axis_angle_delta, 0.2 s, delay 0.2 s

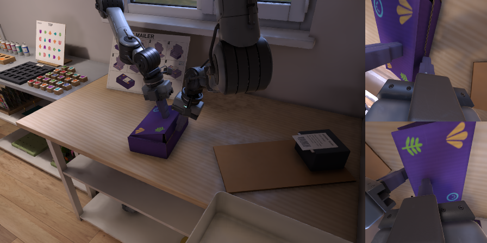R 32 -20 104, -14 20 -97, 58 -78 -24, 0. L 15 46 78, 20 -27 -94, -55 76 -34, 0. Base. Camera 434 711 619, -45 -70 -55, -83 56 -3

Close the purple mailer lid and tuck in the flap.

right position: -0.5 0.5 -2.3; rotation: -0.81 -0.58 -0.01 11.6
left position: 0.4 4.8 2.5; rotation: 0.46 0.54 0.71 10.4; gripper: 0.4
base: 0.0 0.0 0.0
